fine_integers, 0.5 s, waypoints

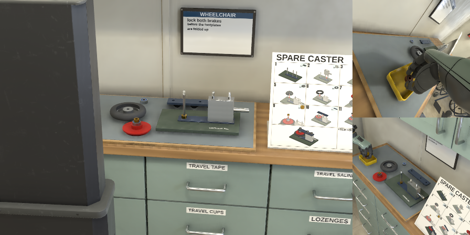R 636 155 955, 2 -3 -100, 47 -88 4, 19, tips 19 35 148, 31 73 150, 8 74 150, -14 52 67. Base. Camera -1099 -354 1788, 90 8 -43, 9 -100 0
63620,15474,95482,30155,7459,127,1936,1915,3505,14845,3094,7338,15005,775,7364,14967,-1353,5158,6691,0,0,0

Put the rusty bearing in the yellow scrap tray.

63646,15455,93525,30146,7468,139,441,1964,4551,14654,3056,6906,14876,827,6885,14792,-1351,5162,6683,15,0,2
